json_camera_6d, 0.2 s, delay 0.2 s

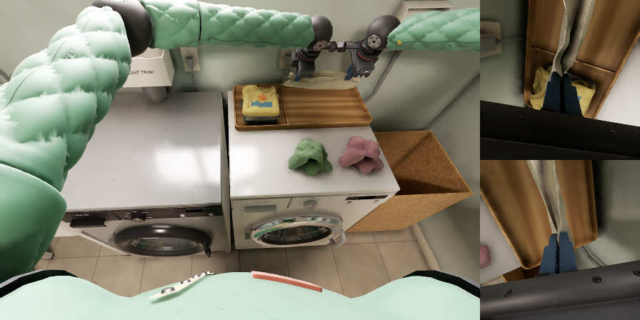R 406 -315 851, -1 23 97, -3 -97 23, 2. L 214 -311 849, -1 23 97, 2 97 -23, 3. Base. Head 0 56. Camera 723, 0 -55 -83
{"right": {"position": [0.406, -0.315, 0.851], "rotation": [-1.000, 0.027, -0.012, -0.029, -0.972, 0.233], "gripper": 0.002}, "left": {"position": [0.214, -0.311, 0.849], "rotation": [1.000, -0.021, 0.019, 0.025, 0.972, -0.233], "gripper": 0.003}, "base": [0.000, 0.000, 0.000], "head": [0.001, 0.977]}

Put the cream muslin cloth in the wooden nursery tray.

{"right": {"position": [0.434, -0.330, 0.897], "rotation": [-0.999, 0.038, -0.020, -0.042, -0.971, 0.233], "gripper": 0.000}, "left": {"position": [0.241, -0.323, 0.894], "rotation": [0.999, -0.042, 0.022, 0.046, 0.973, -0.226], "gripper": 0.000}, "base": [0.000, 0.000, 0.000], "head": [0.001, 0.977]}
